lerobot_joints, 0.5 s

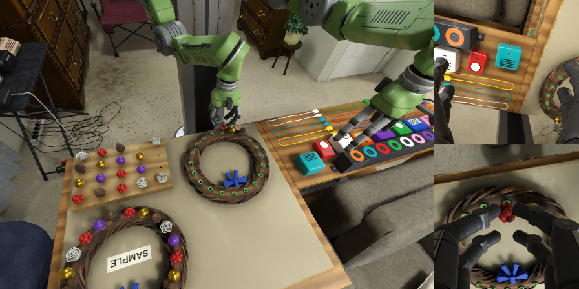R joints -23 -23 49 87 121 147 62, 393 -64 114, 1 0 -100, 14 99 0, 13, tips 18 -14 147, 18 15 147, -18 15 147, -18 -15 147. L joints 3 32 51 26 126 140 -136, 643 228 257, 0 0 -100, 19 -98 0, 126, tips 18 74 147, 18 -74 147, -18 -74 147, -18 74 147. Torso joints 805. Base. Camera 833 -258 627, -54 22 -81, 30 95 6
{"right_j1.pos": -23.4, "right_j2.pos": -23.0, "right_j3.pos": 48.8, "right_j4.pos": 87.0, "right_j5.pos": 120.5, "right_j6.pos": 147.0, "right_j7.pos": 61.9, "right_grip.pos": 10, "right_thumb_x.pos": 18.3, "right_thumb_y.pos": -14.0, "right_thumb_z.pos": 146.7, "right_index_x.pos": 18.4, "right_index_y.pos": 14.6, "right_index_z.pos": 146.7, "right_middle_x.pos": -18.4, "right_middle_y.pos": 15.2, "right_middle_z.pos": 146.7, "right_ring_x.pos": -18.4, "right_ring_y.pos": -15.1, "right_ring_z.pos": 146.6, "left_j1.pos": 2.9, "left_j2.pos": 32.4, "left_j3.pos": 50.7, "left_j4.pos": 26.0, "left_j5.pos": 125.8, "left_j6.pos": 140.0, "left_j7.pos": -136.0, "left_grip.pos": 100, "left_thumb_x.pos": 18.4, "left_thumb_y.pos": 74.0, "left_thumb_z.pos": 146.6, "left_index_x.pos": 18.4, "left_index_y.pos": -74.1, "left_index_z.pos": 146.5, "left_middle_x.pos": -18.4, "left_middle_y.pos": -74.1, "left_middle_z.pos": 146.5, "left_ring_x.pos": -18.4, "left_ring_y.pos": 74.1, "left_ring_z.pos": 146.5, "t1.pos": 805.3, "forward.pos": 0.0, "left.pos": 0.0, "turn_left.pos": 0.0}

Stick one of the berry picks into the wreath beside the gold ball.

{"right_j1.pos": -22.2, "right_j2.pos": -20.4, "right_j3.pos": 48.4, "right_j4.pos": 84.6, "right_j5.pos": 120.7, "right_j6.pos": 146.8, "right_j7.pos": 60.8, "right_grip.pos": 0, "right_thumb_x.pos": 18.3, "right_thumb_y.pos": -4.4, "right_thumb_z.pos": 146.7, "right_index_x.pos": 18.4, "right_index_y.pos": 5.4, "right_index_z.pos": 146.8, "right_middle_x.pos": -18.4, "right_middle_y.pos": 6.0, "right_middle_z.pos": 146.8, "right_ring_x.pos": -18.4, "right_ring_y.pos": -6.0, "right_ring_z.pos": 146.6, "left_j1.pos": 2.9, "left_j2.pos": 32.2, "left_j3.pos": 50.9, "left_j4.pos": 26.0, "left_j5.pos": 125.7, "left_j6.pos": 140.1, "left_j7.pos": -136.0, "left_grip.pos": 100, "left_thumb_x.pos": 18.4, "left_thumb_y.pos": 74.0, "left_thumb_z.pos": 146.6, "left_index_x.pos": 18.4, "left_index_y.pos": -74.1, "left_index_z.pos": 146.5, "left_middle_x.pos": -18.4, "left_middle_y.pos": -74.1, "left_middle_z.pos": 146.5, "left_ring_x.pos": -18.4, "left_ring_y.pos": 74.1, "left_ring_z.pos": 146.5, "t1.pos": 805.2, "forward.pos": 0.0, "left.pos": 0.0, "turn_left.pos": 0.0}
